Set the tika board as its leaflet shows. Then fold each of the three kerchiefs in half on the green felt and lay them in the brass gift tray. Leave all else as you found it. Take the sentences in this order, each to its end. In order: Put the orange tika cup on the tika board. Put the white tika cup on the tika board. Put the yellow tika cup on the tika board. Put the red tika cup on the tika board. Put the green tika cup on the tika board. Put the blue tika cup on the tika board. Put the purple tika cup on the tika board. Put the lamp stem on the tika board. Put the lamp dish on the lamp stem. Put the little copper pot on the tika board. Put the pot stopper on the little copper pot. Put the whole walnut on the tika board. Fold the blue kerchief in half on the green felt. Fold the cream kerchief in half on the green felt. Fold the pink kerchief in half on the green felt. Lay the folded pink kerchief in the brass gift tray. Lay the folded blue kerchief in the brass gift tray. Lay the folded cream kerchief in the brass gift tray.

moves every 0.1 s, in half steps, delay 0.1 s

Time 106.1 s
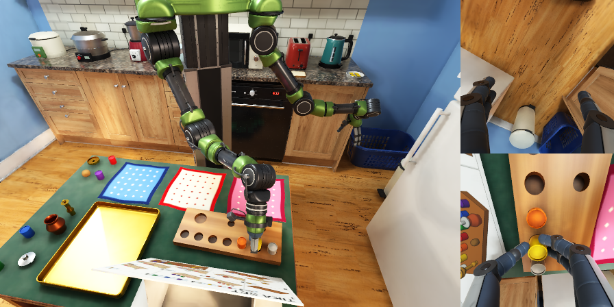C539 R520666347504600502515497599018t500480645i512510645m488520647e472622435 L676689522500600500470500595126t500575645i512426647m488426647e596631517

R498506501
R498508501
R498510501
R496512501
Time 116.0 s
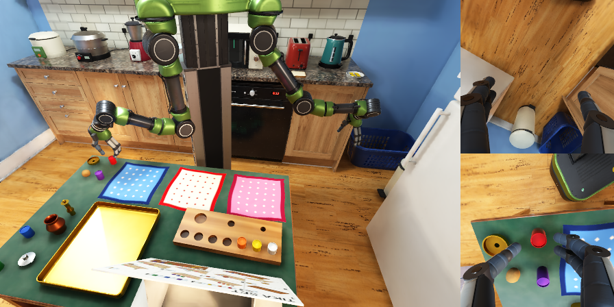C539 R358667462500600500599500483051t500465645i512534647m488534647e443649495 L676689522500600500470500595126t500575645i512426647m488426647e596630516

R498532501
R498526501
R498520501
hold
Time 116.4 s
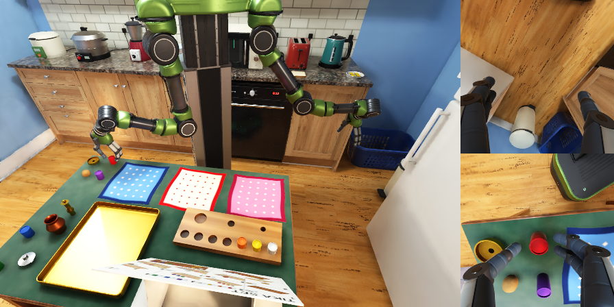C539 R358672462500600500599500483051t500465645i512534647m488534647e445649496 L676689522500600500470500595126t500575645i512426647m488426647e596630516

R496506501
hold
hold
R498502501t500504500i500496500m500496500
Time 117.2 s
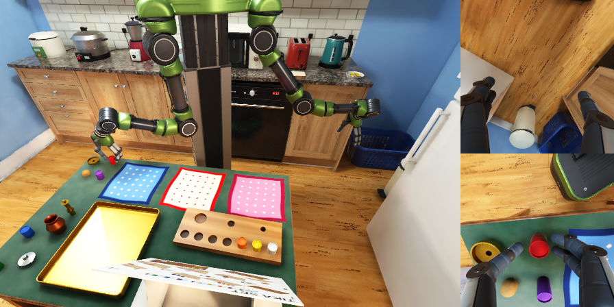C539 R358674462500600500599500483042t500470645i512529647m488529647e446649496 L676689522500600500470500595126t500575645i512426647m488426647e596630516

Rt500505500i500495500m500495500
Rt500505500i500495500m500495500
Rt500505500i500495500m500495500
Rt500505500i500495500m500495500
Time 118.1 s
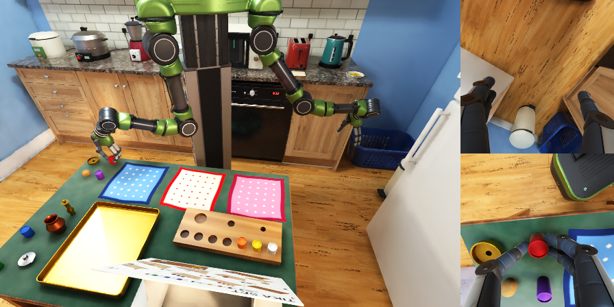C539 R358674462500600500599500483024t500479646i512520647m488520647e446649496 L676689522500600500470500595126t500575645i512426647m488426647e596630516

Rt500517493i500487495m500486495
hold
Ri500487495
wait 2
R498492501
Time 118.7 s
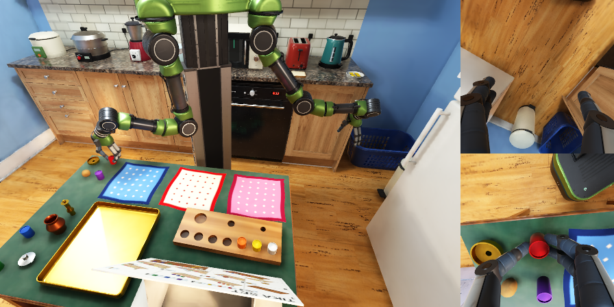C539 R358674462500600500599500483021t500481644i512519646m488519646e446649497 L676689522500600500470500595126t500575645i512426647m488426647e596630516

R498482501
R498470501
R499462498
R501456497
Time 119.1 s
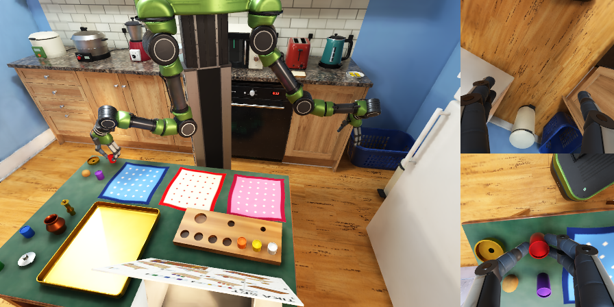C539 R358671462500600500599500483021t500481644i512519646m488519646e445649496 L676689522500600500470500595126t500575645i512426647m488426647e596630516

R505454492500498500500
R522456473500490500500
R540460451500480500500
R563464428499470498500
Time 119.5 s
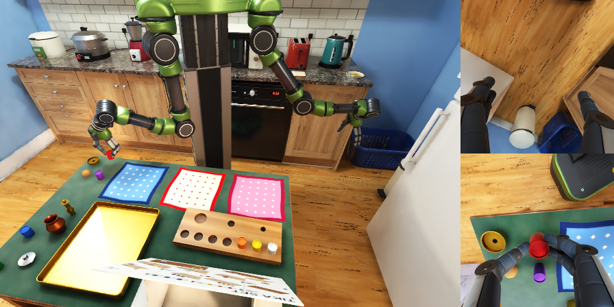C539 R360663460500600500599500485021t500481644i512519646m488519646e442649495 L676688522500600500470500595126t500575645i512426647m488426647e596630516

R580468411499464498500
R591474400499460498500
R595480399499458498500
R592486404499458498500
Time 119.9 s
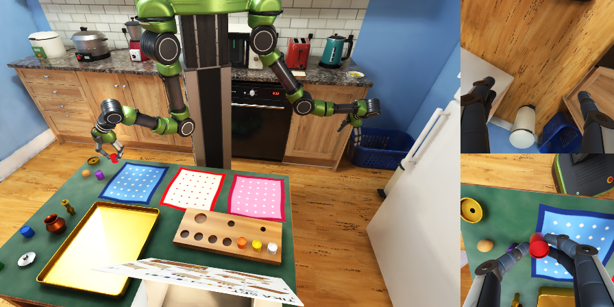C539 R372658445500600501600500505021t500481644i512519646m488519646e441649497 L676689522500600500470500595126t500575645i512426647m488426647e596630516

R589488407499458498500
R588492410499458498500
R589492412499458498500
R590494414499458498500
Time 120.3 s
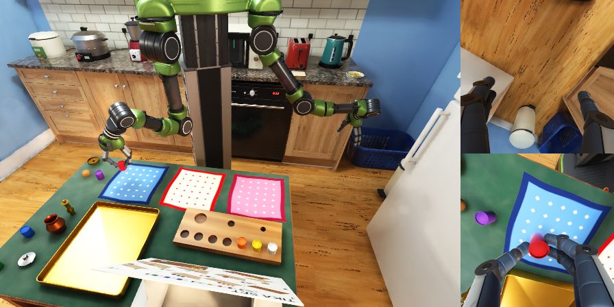C539 R387657430499600501596500528021t500481644i512519646m488519646e438649497 L676689522500600500470500595126t500575645i512426647m488426647e596630516

R591494413497458499500
R593494412497458499500
R595496411499458498500
R596496413499458498500
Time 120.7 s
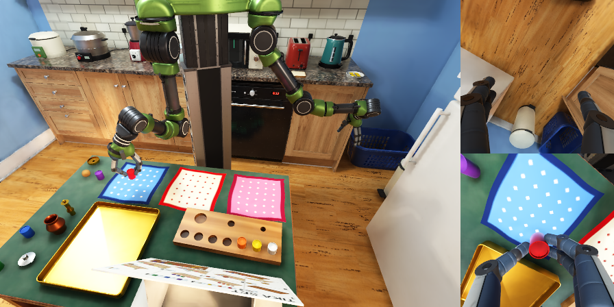C539 R402655416499600501587501549021t500481644i512519646m488519646e435650494 L676689522500600500470500595126t500575645i512426647m488426647e596630516

R597498415499460498500
R598498415499460496500
R601498416499462496500
R604498417499464498500
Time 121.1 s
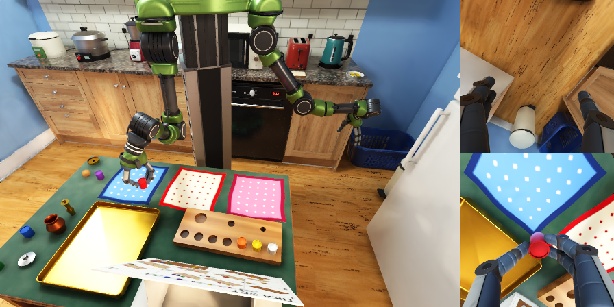C539 R418655403499600501574500567021t500481644i512519646m488519646e434650485 L676689522500600500470500595126t500575645i512426647m488426647e596630516

R604498419499468498500
R609498419499468498500
R612500418499470498500
R615500419499470498500
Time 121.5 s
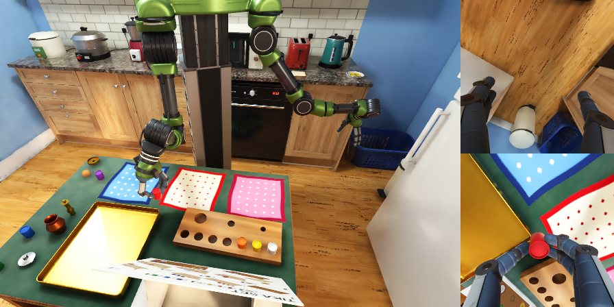C539 R435655389499600501560500580021t500481644i512519646m488519646e436648475 L676689522500600500470500595126t500575645i512426647m488426647e596631516

R617500418497470499500
R619500420497470499500
R620500421499472498500
R619500424499474498500
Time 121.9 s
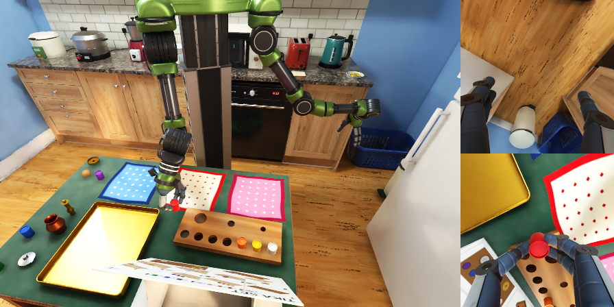C539 R451655377499600501548500588021t500481644i512519646m488519646e441646463 L676689522500600500470500595126t500575645i512426647m488426647e596631517

R618500427499476498500
R615500430497476499500t500514495m500486495
R612500435497478499500
R614504439499478498500
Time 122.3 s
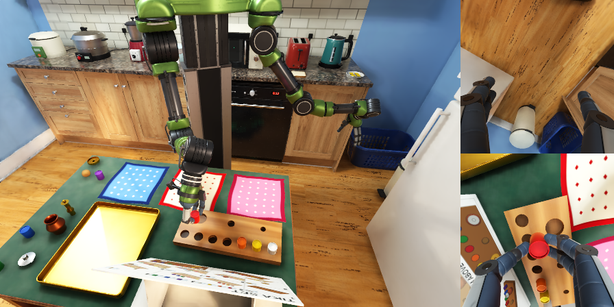C539 R473656364499600501534500594021t500481644i512519646m488519646e449640452 L676689522500600500470500595126t500575645i512426647m488426647e596631517

R614506441499480498500
R606512448499482498500
R590516456499486498500
R558522472499490498500
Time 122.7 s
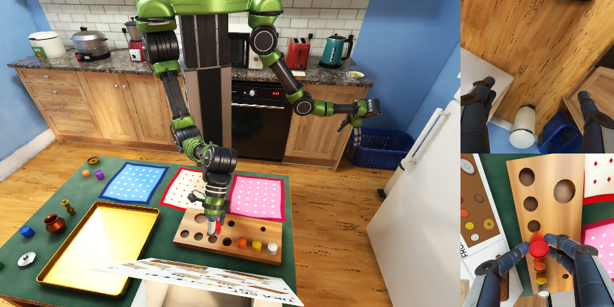C539 R491657354499600501524499597021t500481645i512519646m488519646e457634443 L676689522500600500470500595126t500575645i512426647m488426647e596631517

R529526487
R509530497
R500530500
R498528501
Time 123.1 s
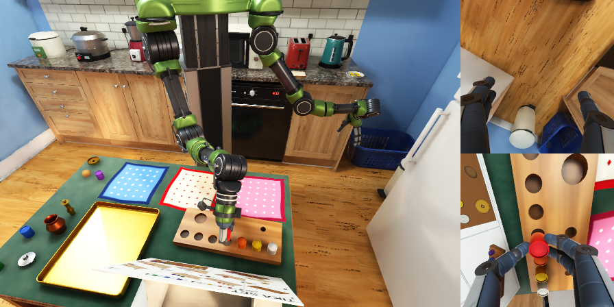C539 R497662352500600501520499598021t500481645i512519646m488519646e461631441 L676689522500600500470500595126t500575645i512426647m488426647e596631517

R498522501
hold
hold
hold
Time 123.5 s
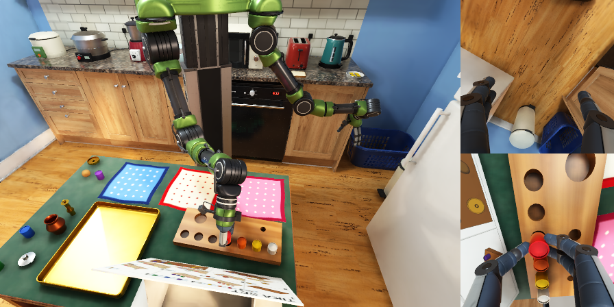C539 R497665351500600501520499598021t500481645i512519646m488519646e460632442 L676689522500600500470500595126t500575645i512426647m488426647e596631517

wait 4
R499496503
hold
hold
hold
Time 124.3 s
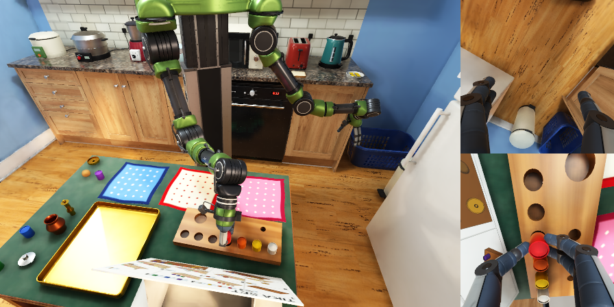C539 R497665352500600501520499598021t500481645i512519646m488519646e460632442 L676689522500600500470500595126t500575645i512426647m488426647e596631517

R498502501501500497500
R498504501503500497500
R498506501
R496506501
R496508501
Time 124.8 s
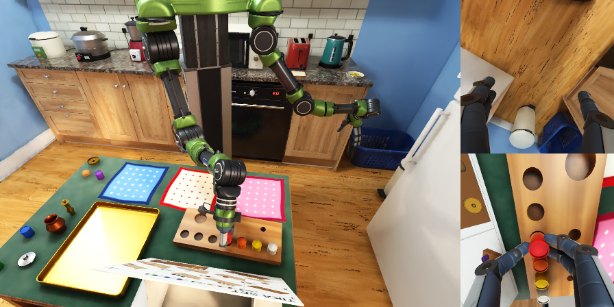C539 R497666352501600502520498598021t500481645i512519646m488519646e460632442 L676689522500600500470500595126t500575645i512426647m488426647e596631517

R496508501
R498510501
R498510501
R498510501
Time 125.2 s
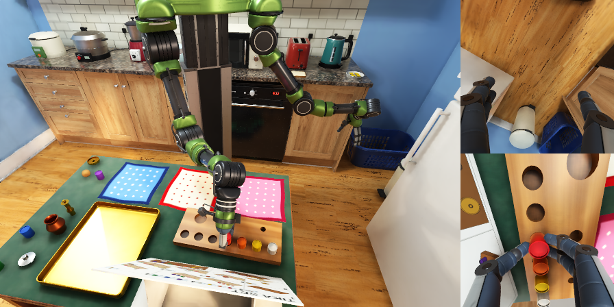C539 R497667352501600502521498598021t500481645i512519646m488519646e460632442 L676689522500600500470500595126t500575645i512426647m488426647e596631517

R498508501
R498510501
R498510501
R499510503
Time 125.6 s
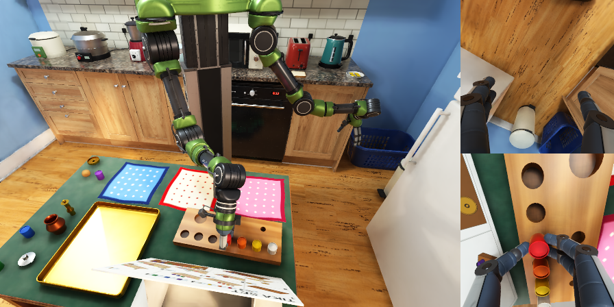C539 R497669352501600502520498598021t500481645i512519646m488519646e460632442 L676689522500600500470500595126t500575645i512426647m488426647e596631517

R497510503
hold
hold
R498500501
